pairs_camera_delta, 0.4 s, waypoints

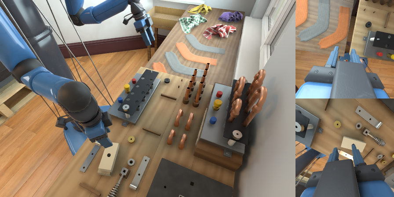R -142 133 578, 15 62 77, 30 71 -63, 44. L 12 -311 907, 37 72 59, -41 69 -59, 40. Base. Camera 628, -3 -66 -75

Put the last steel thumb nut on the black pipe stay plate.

R: position x=-27 y=+79 z=-53 rotation rx=-0.5 ry=-15.1 rz=-17.4 | L: position x=+0 y=+0 z=+0 | base forward=+0 left=+0 turn_left=+0.0
